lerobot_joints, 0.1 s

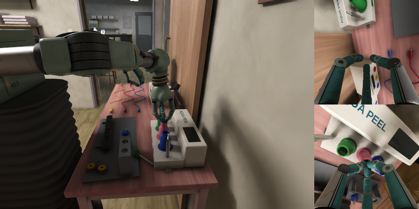R joints 96 1 -108 60 -111 91 -61, 613 4 132, 14 -6 -99, 4 -100 7, 1, tips 0 -8 145, 7 5 145, -6 7 145. L joints 46 57 -29 124 100 -108 101, 509 292 201, 53 -21 -82, -82 -36 -44, 20, tips 0 18 146, 15 -9 146, -16 -9 147. Torso joints 363. Base. Camera 528 -599 475, 8 91 -42, 100 -8 2
{"right_j1.pos": 96.2, "right_j2.pos": 1.3, "right_j3.pos": -107.9, "right_j4.pos": 60.3, "right_j5.pos": -111.3, "right_j6.pos": 91.2, "right_j7.pos": -61.0, "right_grip.pos": 1, "right_thumb_x.pos": 0.0, "right_thumb_y.pos": -7.6, "right_thumb_z.pos": 145.2, "right_index_x.pos": 7.4, "right_index_y.pos": 4.5, "right_index_z.pos": 145.4, "right_middle_x.pos": -6.5, "right_middle_y.pos": 7.2, "right_middle_z.pos": 145.1, "left_j1.pos": 46.3, "left_j2.pos": 56.9, "left_j3.pos": -29.0, "left_j4.pos": 123.8, "left_j5.pos": 99.8, "left_j6.pos": -108.3, "left_j7.pos": 100.7, "left_grip.pos": 14, "left_thumb_x.pos": 0.0, "left_thumb_y.pos": 17.7, "left_thumb_z.pos": 146.4, "left_index_x.pos": 15.4, "left_index_y.pos": -9.0, "left_index_z.pos": 146.5, "left_middle_x.pos": -15.7, "left_middle_y.pos": -9.1, "left_middle_z.pos": 146.7, "t1.pos": 362.8, "forward.pos": 0.0, "left.pos": 0.0, "turn_left.pos": 0.0}

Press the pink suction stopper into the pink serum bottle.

{"right_j1.pos": 95.1, "right_j2.pos": 1.0, "right_j3.pos": -108.4, "right_j4.pos": 59.4, "right_j5.pos": -111.2, "right_j6.pos": 90.9, "right_j7.pos": -61.6, "right_grip.pos": 12, "right_thumb_x.pos": 0.0, "right_thumb_y.pos": 11.8, "right_thumb_z.pos": 133.4, "right_index_x.pos": -16.5, "right_index_y.pos": -9.6, "right_index_z.pos": 126.9, "right_middle_x.pos": 16.6, "right_middle_y.pos": -10.4, "right_middle_z.pos": 126.3, "left_j1.pos": 46.5, "left_j2.pos": 56.7, "left_j3.pos": -29.1, "left_j4.pos": 123.4, "left_j5.pos": 99.9, "left_j6.pos": -108.4, "left_j7.pos": 100.6, "left_grip.pos": 14, "left_thumb_x.pos": 0.0, "left_thumb_y.pos": 18.0, "left_thumb_z.pos": 146.5, "left_index_x.pos": 15.7, "left_index_y.pos": -9.2, "left_index_z.pos": 146.6, "left_middle_x.pos": -16.0, "left_middle_y.pos": -9.2, "left_middle_z.pos": 146.8, "t1.pos": 362.1, "forward.pos": 0.0, "left.pos": 0.0, "turn_left.pos": 0.0}
